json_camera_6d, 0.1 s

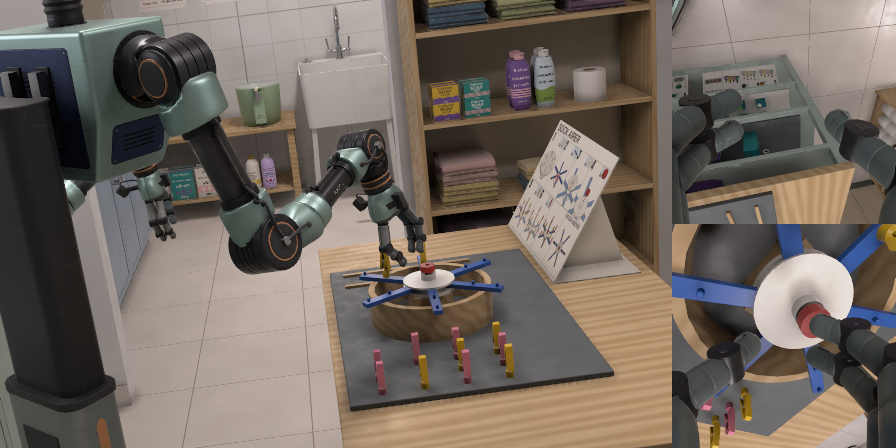R 143 56 1847, 40 85 34, 58 -53 63, 31, tips 0 -24 145, 12 25 147, -12 23 146. L -389 5 2179, 27 84 47, 2 -49 87, 54, tips 0 36 145, 12 -35 147, -12 -35 146. Base. Camera 789, -12 -95 -30
{"right": {"position": [0.143, 0.056, 1.847], "rotation": [-0.710, 0.056, 0.702, 0.577, -0.525, 0.625], "gripper": 0.031, "thumb": [0.000, -0.024, 0.145], "index": [0.012, 0.025, 0.147], "middle": [-0.012, 0.023, 0.146]}, "left": {"position": [-0.389, 0.005, 2.179], "rotation": [-0.962, 0.227, 0.150, 0.020, -0.490, 0.871], "gripper": 0.054, "thumb": [0.000, 0.036, 0.145], "index": [0.012, -0.035, 0.147], "middle": [-0.012, -0.035, 0.146]}, "base": [0.000, 0.000, 0.000]}

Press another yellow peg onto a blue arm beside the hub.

{"right": {"position": [0.180, 0.069, 1.806], "rotation": [-0.928, 0.179, 0.328, 0.229, -0.424, 0.876], "gripper": 0.031, "thumb": [0.000, -0.025, 0.145], "index": [0.012, 0.024, 0.147], "middle": [-0.012, 0.023, 0.146]}, "left": {"position": [-0.388, 0.005, 2.179], "rotation": [-0.963, 0.226, 0.150, 0.020, -0.491, 0.871], "gripper": 0.055, "thumb": [0.000, 0.036, 0.145], "index": [0.012, -0.036, 0.146], "middle": [-0.012, -0.036, 0.146]}, "base": [0.000, 0.000, 0.000]}
